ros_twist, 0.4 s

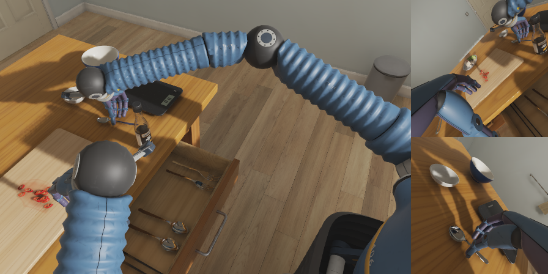R 975 -110 169, -2 7 -100, 34 -94 -7, 21, tips 15 24 144, 23 60 142, 6 60 142, -10 61 137. L 690 242 344, 0 0 -100, -100 0 0, 116, tips 15 27 139, 23 -111 142, 6 -111 142, -10 -112 137. Camera 341 421 917, 31 -59 -74, -89 -46 -1

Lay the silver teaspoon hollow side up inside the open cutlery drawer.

right_twist: {linear: {x: 0.000, y: 0.002, z: -0.025}, angular: {x: 0.00, y: 0.00, z: 0.00}}
right_gripper: {position: 0.021}
right_thumb: {thumb_x: 0.000, thumb_y: 0.000, thumb_z: 0.000}
right_index: {index_x: 0.000, index_y: 0.000, index_z: 0.000}
right_middle: {middle_x: 0.000, middle_y: 0.000, middle_z: 0.000}
right_ring: {ring_x: 0.000, ring_y: 0.000, ring_z: 0.000}
left_twist: {linear: {x: -0.001, y: 0.001, z: 0.000}, angular: {x: 0.00, y: 0.00, z: 0.00}}
left_gripper: {position: 0.116}
left_thumb: {thumb_x: 0.000, thumb_y: 0.000, thumb_z: 0.000}
left_index: {index_x: 0.000, index_y: 0.000, index_z: 0.000}
left_middle: {middle_x: 0.000, middle_y: 0.000, middle_z: 0.000}
left_ring: {ring_x: 0.000, ring_y: 0.000, ring_z: 0.000}
